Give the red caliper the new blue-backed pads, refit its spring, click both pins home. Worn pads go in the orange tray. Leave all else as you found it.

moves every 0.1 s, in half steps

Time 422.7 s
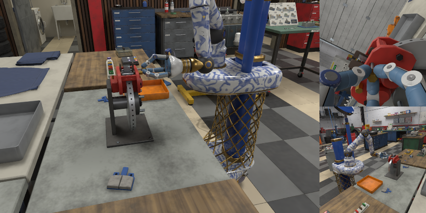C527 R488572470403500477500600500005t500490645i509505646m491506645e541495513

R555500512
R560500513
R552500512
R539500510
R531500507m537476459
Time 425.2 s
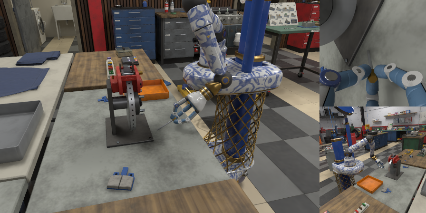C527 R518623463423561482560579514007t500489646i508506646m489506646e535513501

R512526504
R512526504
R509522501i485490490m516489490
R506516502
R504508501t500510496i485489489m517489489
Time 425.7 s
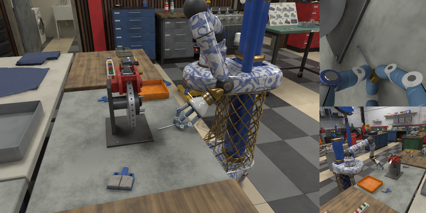C527 R520629463423561482559579514007t500490645i509507647m488506647e536518497

hold
hold
Ri484488488m518490488
Rt500507497i488491492m514492492
R502500501t500502499i496497498m505497498
Rt500499500i501500500m499500500
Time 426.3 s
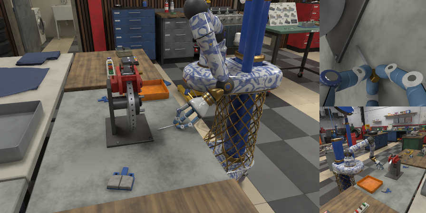C527 R521630463423561482559579514008t500490645i509508647m488506647e536519497

R502500501t500498500i501500500m499500500
R503500502t500498500i501501499m498500499
Rt500497500i501501499m498501499
R503500500t500494500i506503499m496503499
Rt500490501i508503500m494504500
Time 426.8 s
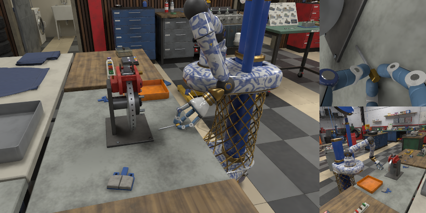C527 R521630464423561482560579514015t500486645i512509647m485508647e536519497

Rt500493501m496503500
Rt500496501i506502500
Ri505502500
R499496502m501500499
R502482501m501500500
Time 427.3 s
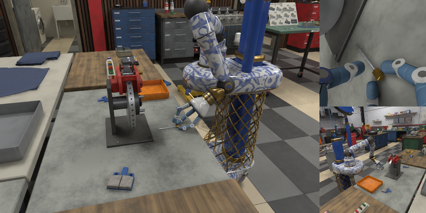C527 R521630464423562482560579514028t500479646i519510646m481511647e536518497

R503466502t500502500i499500501m503499500
R500450503499500502500i497499500
R496436499498500506500i496498500m502499500e507456525
R480420498496502519500t500503499i496498498m504498498e514458522
R463408496493502531500t500507497i492495496m509495495e522462518
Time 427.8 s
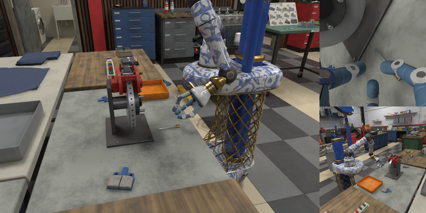C527 R519614463419556481555583513023t500481646i518510646m484509646e538508502

R456402493491502537500t500501500i499500500m501499500e524466514
R451402493491502540500t500502499i496498499m504498499e522474511
R454406492491500540500t500496502i503502503m495503503e519480508
R456412493491500540500i502501502
R453416494491500537500
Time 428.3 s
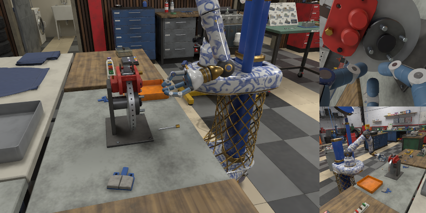C527 R506587461405523478522597506019t500482646i515509646m486508646e544500506

R454420492490500535500
R454436492492502529500
R457458492496502519500
R463478494498500510500
R472492495
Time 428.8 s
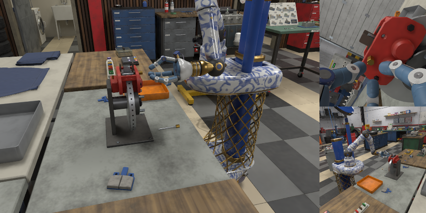C527 R494572459403501478501600500021t500481647i516509647m484509647e544498508

R485498497
hold
hold
hold
R490500498503498502500
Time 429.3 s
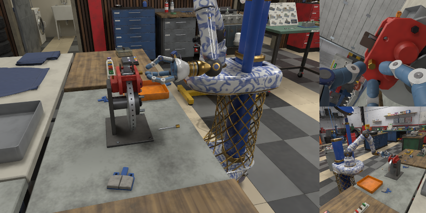C527 R492572459403501477501600500021t500481647i516509647m484509647e543498508

R476500496
R472500495504498501500
R475500494
R479498495
R483498496t500503500i497498500m503498500
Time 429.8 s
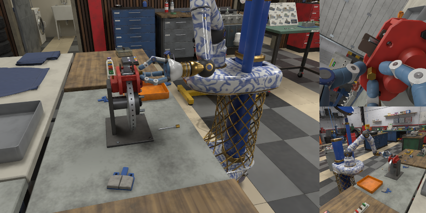C527 R485572457403500476500600503021t500481647i516509647m484509647e541498509

Rt500505500i495497500m504497500
R496500499497500500500t500505500m505497500
Rt500505500i495497500m505497500
R496500499498500499500t500501500i495497500m501500500
R496498499498500499500i495497500
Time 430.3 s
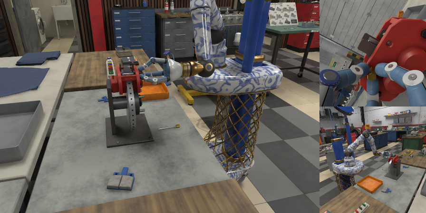C527 R486572457403500476500600501011t500486647i511506647m488507647e541498509

R496498499497500500500t500508496i491495495m510494495
Rt500523487i476486481m527484480
Rt500533476i464479463m539477462
R496500499t500535473i462478458m541476456
Rm540475457
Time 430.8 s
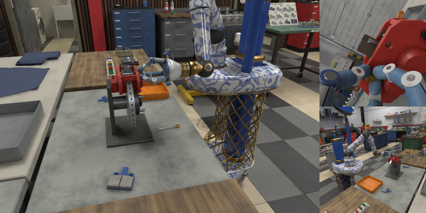C527 R485572457403500476500600500003t500489645i506504644m496510644e540499509

Ri464478461m536473459
R507502497m525475468
R511502498t500532476i464488466m519477474
R522502501t500495502i503511505m484497509
R533502501m487495509e504498498
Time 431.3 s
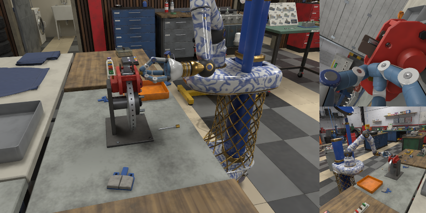C527 R487572458403500476500600500004t500488646i508497643m504508641e541498509

R541502504
R540500509498500499500t500502500i497505501m495494502
R544500511t500517491i478490486m518488485
R541500512t500502500i499500500m501499500
R525500506t500502501i498500501
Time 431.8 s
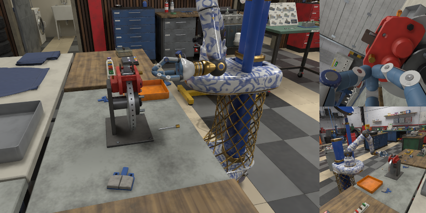C527 R498572460403500476500600500000t500491645i507502645m496502645e545497508

Ri498501502
Rt500504500
R500500500t500501500i499500500m498501500
R503500502t500494500i505504499m493505499
R508500503t500490500i509505499m490506499
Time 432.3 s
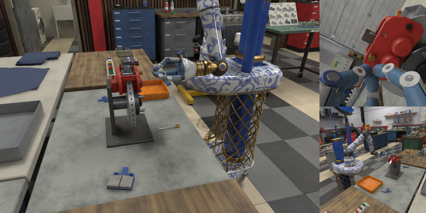C527 R499572460403500476500600500006t500488647i509505647m491505646e545498507

R509498504
R511498505i506503500
R508500503
Ri501501500
hold
hold
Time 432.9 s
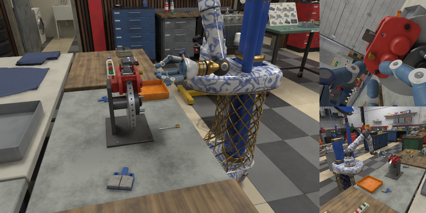C527 R501572461403500476500600500022t500481647i517509647m484509646e546497507

R485498497502500501500
R469498493
R456500489503500500500
R454500489504500501500
R458498490
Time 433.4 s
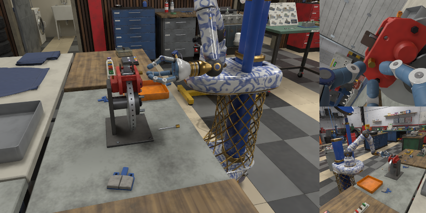C527 R492572459403500476499600502022t500481647i517509647m484509646e543498508

R464498492
R470498494
R478498497t500503500i498499500m502499500
R490500498t500506500i496498500m504498500
hold
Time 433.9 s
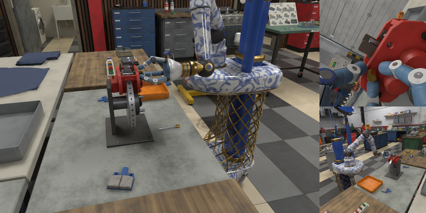C527 R485572457403500476499600502018t500483647i515509647m485509646e541498509

R500500500498500499500t500506500i496498500m504497500
Rt500506500i496497500m504497500
R499498502497500500500t500501500i496497500m500499500
R499498502497500500500i495497500m500500499
R497500500498500499500t500510495i491495495m510493494
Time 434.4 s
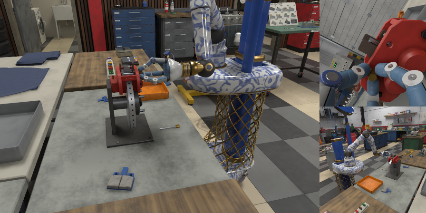C527 R486572457403500476500600501011t500487648i510506647m487508647e541498509

R498500499t500524486i476486481m528483480
Rt500534476i465480465m539477464
Rt500528481i470483473m533480472
Rt500527482i471484474m532481473
hold
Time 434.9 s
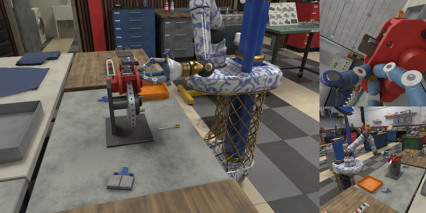C527 R485572457403500476500600500006t500490646i509504646m490508646e541498509

Rm530479474
hold
hold
R506500502
R510500502
R518500505t500530479i466483469m533477469
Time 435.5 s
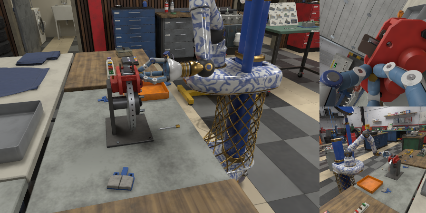C527 R485572457403500476500600500006t500490646i509504646m490508646e541498509

R529500508t500533475i463481463m536475463
R539502510t500535472i461480458m538474458
R550502513m538473458
R554502514
R556502515e513498495
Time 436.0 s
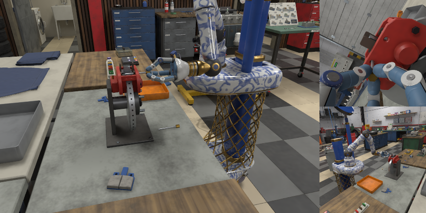C527 R493572459403500476500600500005t500490646i509504646m490507646e544497508

R558500514
R551500511
R536500508500500500500
R526500508i460481458m536472459
R514500505
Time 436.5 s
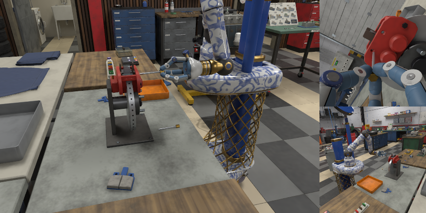C527 R506572462403500475500600500005t500491646i510503646m493509645e548497507

R504500501t500531478i462485466m529472468
Rt500526483i466489473m524474475
hold
R501502498t500524485i468490476m522475478
R507510490500500493500t500520488i473493482m517477484
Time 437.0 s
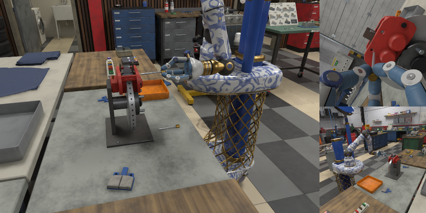C527 R506572462403500476500600500005t500490646i510503646m492508646e548497506

R518524478504500483500t500518490i476496485m513479487
R528548464508500471500t500516492i479497488m511480489
R536570452509498463500t500514493i483496490m513483489
R535582454510498458500i487493491m518489489
R529588462511500456500i494486494m523502491e472528488
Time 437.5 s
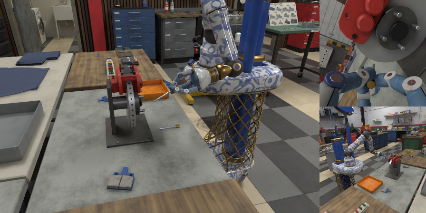C527 R514588452407528477527596507005t500497644i498512642m489490642e547501503

R522590469510498458500t500508495i496481493m518509495
R518588471509498460500i497479493m518511496
R514580476507498466500i497478493m518513496
R512570484506498475500t499508496i498477493m518514496
R507560490503500485500t499508496i498476492m519515495
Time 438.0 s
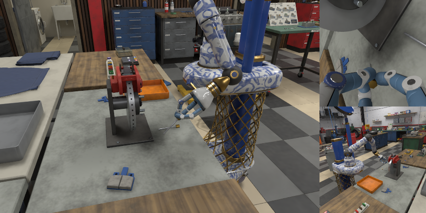C527 R520612445421559481557581514002t500496644i501511644m491492642e540511499

R505552496500500493500t499504498i500482495m513514498
R507540500t500505497i492492494m510502496
R508530503t500507496i491491493m513500494e495524489
R508522503t500499502i500496502m504506503
Rm504507503
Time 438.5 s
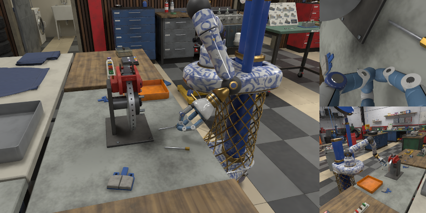C527 R521623445423561481560579514000t500497644i503508645m490496644e539518495

Rm506507502
Rt500501500i499495498m507506499
Rt500504498i496494496m508499496
R499488502t500501499i499496498m506501497
R495470504t500492500i506500500m498505499
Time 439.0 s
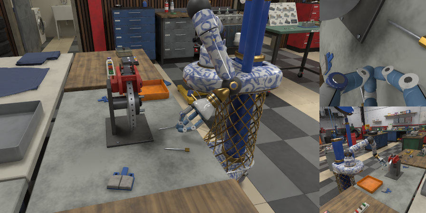C527 R522622445423561481560579514000t500495647i505506647m490502647e539518496

R488440506t500484500i513504500m492509499
R483410510t500484500i514506500m490509500
R476392513500500503500
R474388513e501424564
R468388514m498501500e500430569
